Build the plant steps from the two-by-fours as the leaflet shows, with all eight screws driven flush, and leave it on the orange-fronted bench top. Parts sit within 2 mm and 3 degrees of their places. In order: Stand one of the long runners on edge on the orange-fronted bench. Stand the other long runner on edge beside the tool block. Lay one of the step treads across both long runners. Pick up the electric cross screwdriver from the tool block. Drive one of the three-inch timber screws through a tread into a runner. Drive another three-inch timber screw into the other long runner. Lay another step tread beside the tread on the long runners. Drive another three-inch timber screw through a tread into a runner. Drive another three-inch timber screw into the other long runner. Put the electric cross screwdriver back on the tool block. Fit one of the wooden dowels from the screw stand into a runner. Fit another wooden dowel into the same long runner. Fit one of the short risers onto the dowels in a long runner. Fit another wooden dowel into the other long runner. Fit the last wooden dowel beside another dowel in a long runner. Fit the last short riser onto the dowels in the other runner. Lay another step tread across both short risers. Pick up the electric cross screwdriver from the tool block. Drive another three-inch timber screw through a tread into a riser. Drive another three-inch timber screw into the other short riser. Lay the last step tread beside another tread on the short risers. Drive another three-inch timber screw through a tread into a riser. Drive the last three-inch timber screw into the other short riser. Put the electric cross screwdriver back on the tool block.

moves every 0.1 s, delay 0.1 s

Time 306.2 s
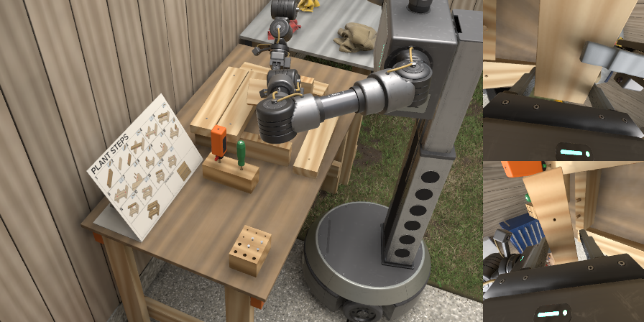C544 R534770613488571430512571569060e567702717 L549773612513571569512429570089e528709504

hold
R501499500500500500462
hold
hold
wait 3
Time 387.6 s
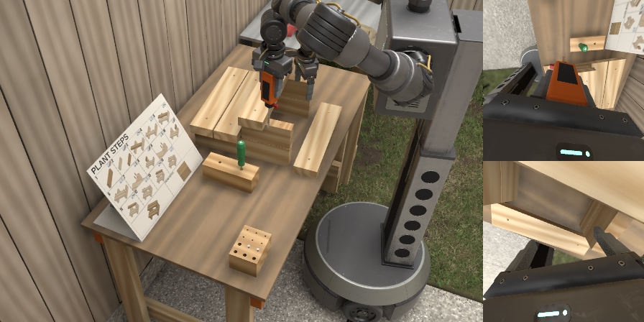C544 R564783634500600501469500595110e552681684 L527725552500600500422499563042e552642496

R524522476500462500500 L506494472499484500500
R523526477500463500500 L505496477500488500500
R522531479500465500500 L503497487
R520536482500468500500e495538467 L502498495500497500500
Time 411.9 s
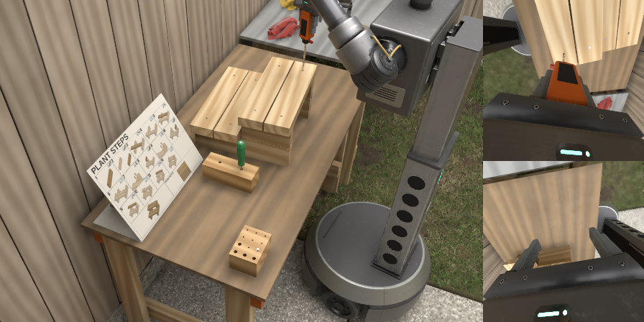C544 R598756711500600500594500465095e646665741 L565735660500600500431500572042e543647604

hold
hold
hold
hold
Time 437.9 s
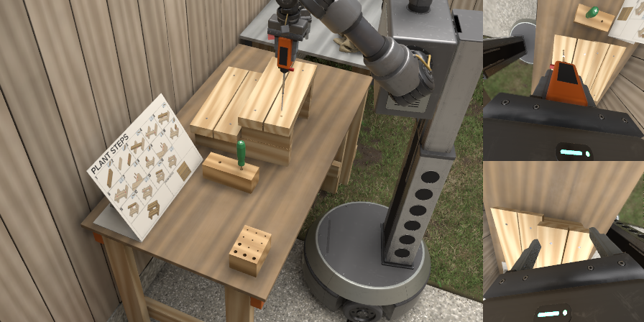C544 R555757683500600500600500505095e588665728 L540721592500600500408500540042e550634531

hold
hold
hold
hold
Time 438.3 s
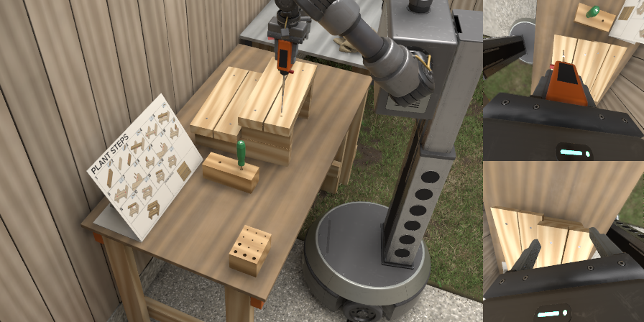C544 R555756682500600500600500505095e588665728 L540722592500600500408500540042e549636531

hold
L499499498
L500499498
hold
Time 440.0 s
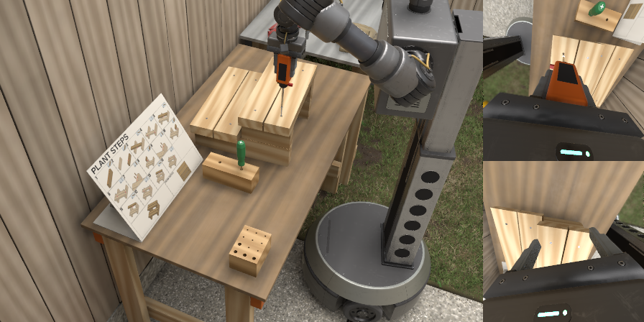C544 R556756682500600500600500505095e588665728 L540735592500600500408499540042e543643533

hold
hold
hold
hold
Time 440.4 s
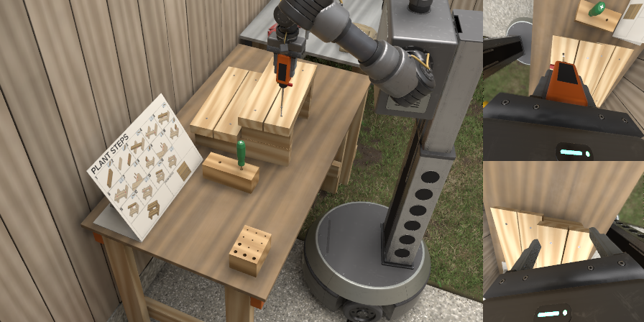C544 R555757682500600500600500505095e588665728 L540735592500600500408500540042e543643533

hold
hold
hold
hold
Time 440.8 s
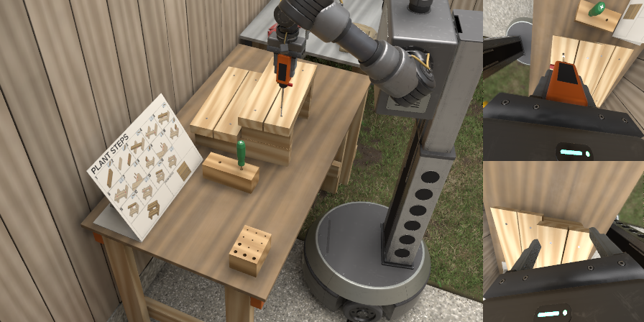C544 R555756682500600500600500505095e588665728 L540735592500600500408500540042e543643533

hold
hold
hold
L499502499
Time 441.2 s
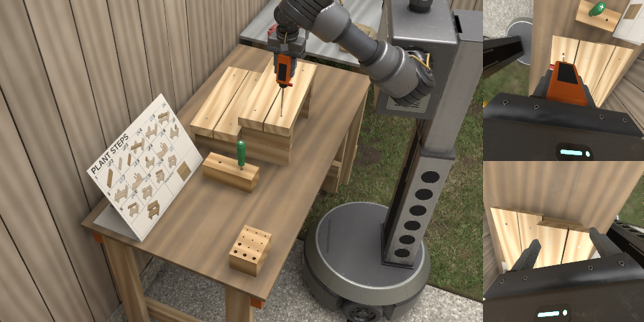C544 R555756682500600500600500505095e588665728 L540735592500600500408500540042e543643533

L497500499
L497500497
L498500496
L501500496
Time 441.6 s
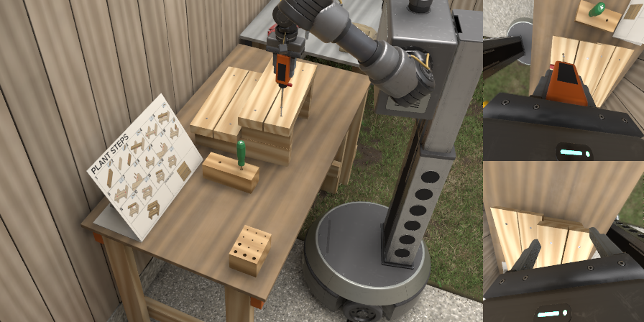C544 R555757682500600500600500505095e588665728 L539735591501600500408501540042e543643532

L503500497
L504500498
L504501499
L504501501
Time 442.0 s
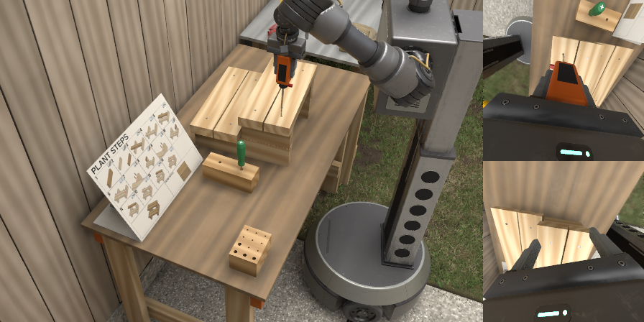C544 R555756682500600500600500505095e588665728 L540735591500600502408499540042e543643530

L504501503
L502501504
L501500505
L499500504
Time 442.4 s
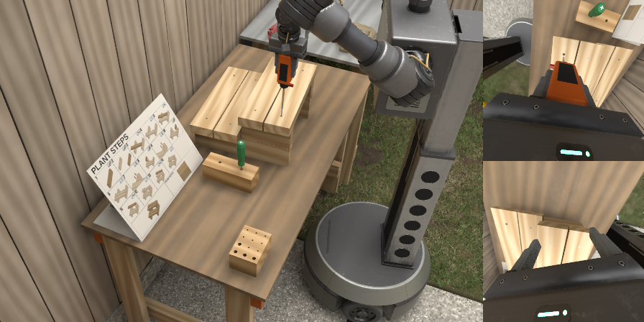C544 R555756682500600500600500505095e588665728 L540735592499600500408499540042e543643533

L497500503
L496500502
L495501500
L496501498
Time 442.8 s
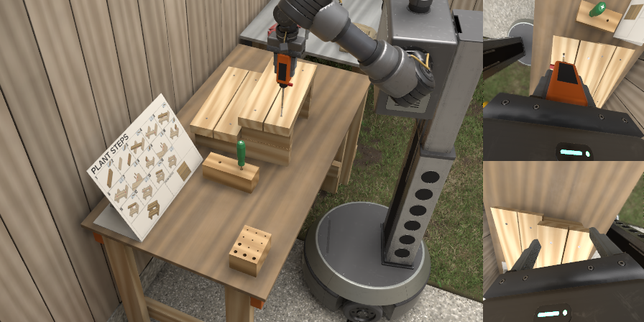C544 R555756682500600500600500505095e588665728 L540735592501600499408501540042e543643534

L496500497
hold
hold
hold
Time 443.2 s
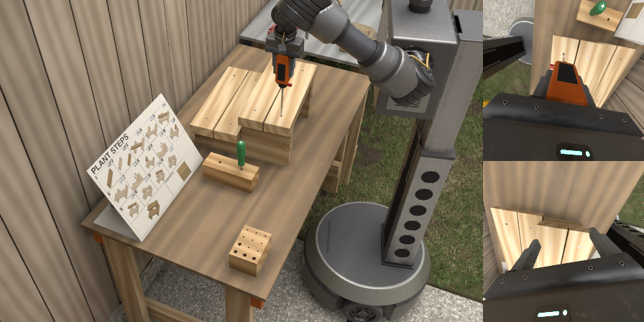C544 R555756682500600500600500505095e588665728 L539735592502600500408502540042e542644532

hold
L499501498
L499501496
L500501495
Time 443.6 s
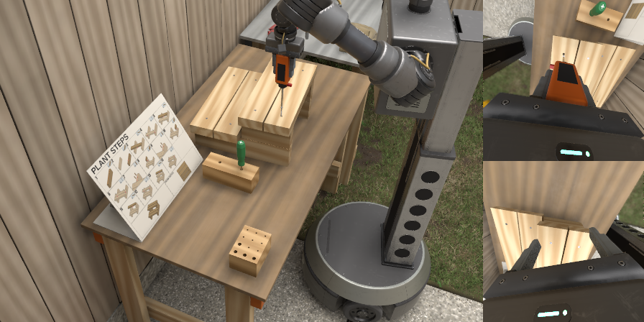C544 R555756682500600500600500505095e588665728 L539735592502600500408501540042e542644532

L502501495
L504501496
L505501498
L505501500
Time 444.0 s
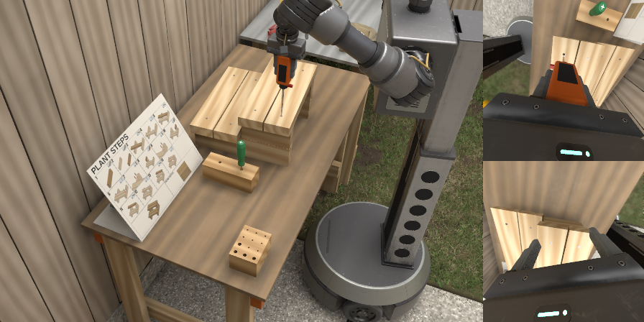C544 R555757682500600500600500505095e588665728 L540735591500600502408499540042e542644530

L504500502
L503501503
L502501504
L500501504
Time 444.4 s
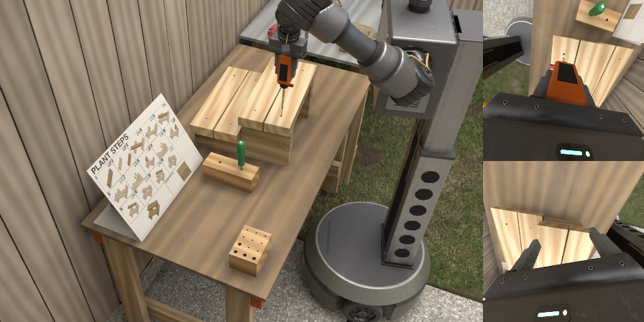C544 R555757682500600500600500505095e588665728 L540735592499600500408499540042e543643532

L498501504
L496500503
L495501501
L495501499
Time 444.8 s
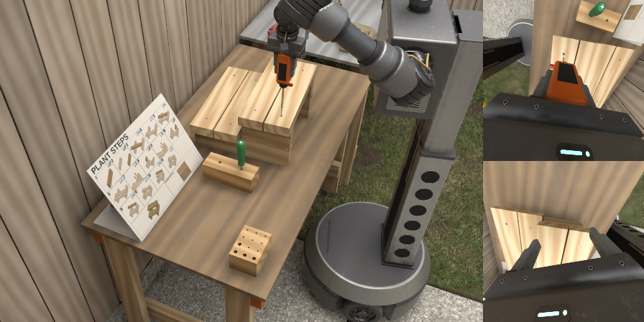C544 R555756682500600500600500505095e588665728 L540735592500600499408501540042e543643534

L495500497
L496500497
hold
L497500498
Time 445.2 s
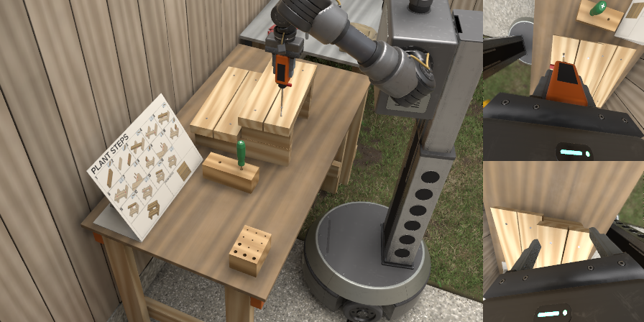C544 R555756682500600500600500505095e588665728 L539735592502600500408502540042e542644532

hold
hold
L501502499
L503504499
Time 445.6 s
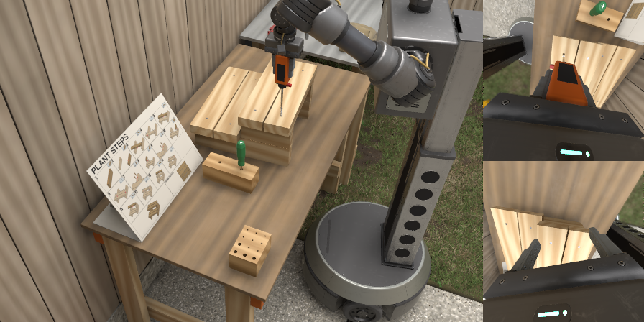C544 R555756682500600500600500505095e588665728 L539735592502600500408502540042e542644532

L503504500
L502504500
hold
hold
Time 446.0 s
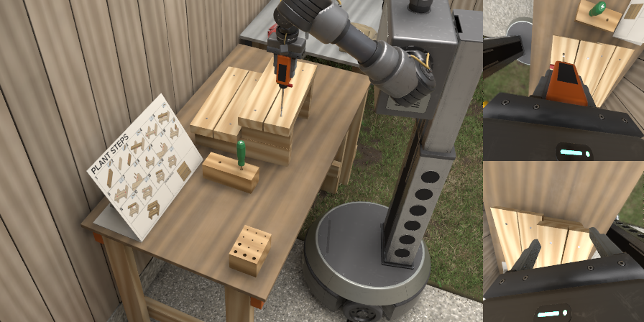C544 R555756682500600500600500505095e588665728 L540735592500600500408500540042e542644532

hold
hold
hold
hold
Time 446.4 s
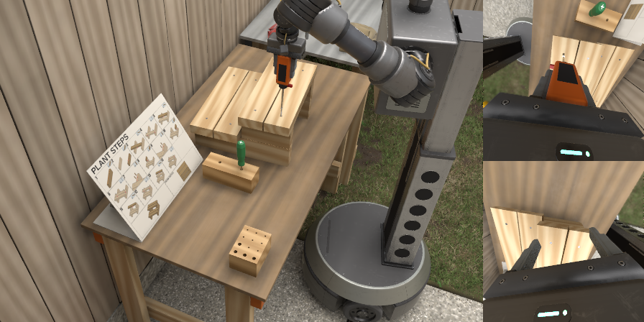C544 R555756682500600500600500505095e588665728 L540735592500600500408500540042e542644533

hold
hold
hold
hold
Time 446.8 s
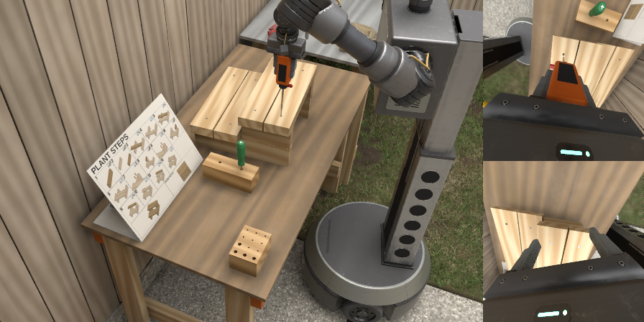C544 R555756682500600500600500505095e588665728 L540736592500600500408500540042e542644533

hold
L500504499
L500507499
L500509499
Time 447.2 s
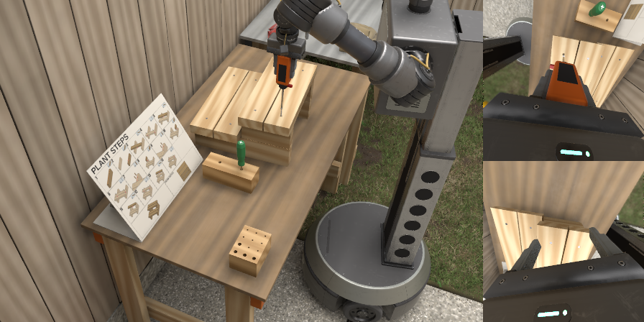C544 R555756682500600500600500505095e588665728 L540736592500600500408500540042e542644533

L500512499
L500514499
L499515499
L499516499
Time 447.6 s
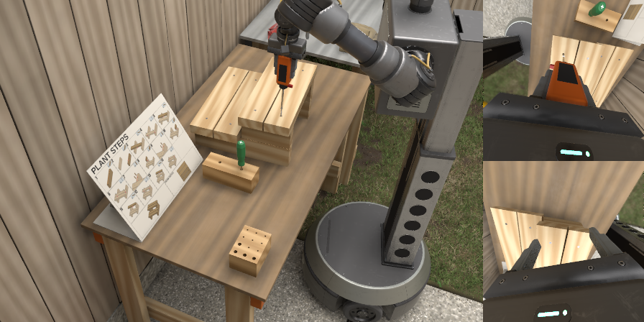C544 R556756682500600500600500505095e588665728 L540736592499600500408499539042e542644533

hold
L499517498
hold
hold
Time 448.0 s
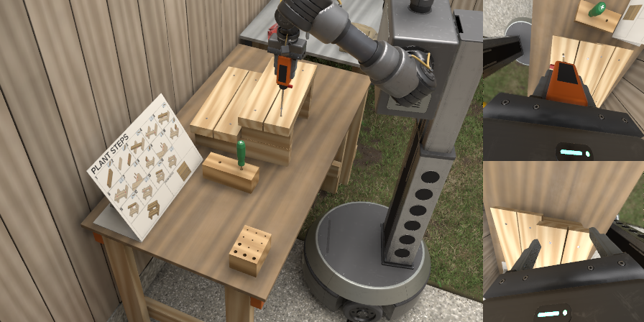C544 R556756682500600500600500505095e588665728 L540736592499600500408499539042e542645533

L499516499
L499516499
L499516499
L499516499
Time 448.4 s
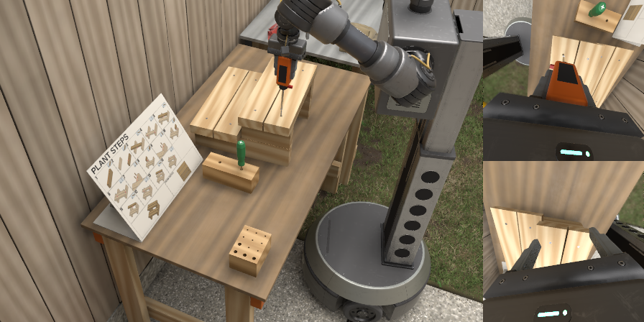C544 R556756682500600500600500505095e588665728 L540737592499600500408499539042e541645533

L499516499
L499516499
L499516499
L499517499
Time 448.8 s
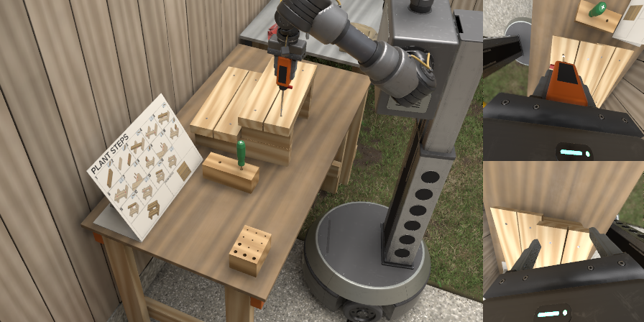C544 R556756682500600500600500505095e588665728 L540737592499600500408499539042e541645533

hold
hold
hold
L499516499
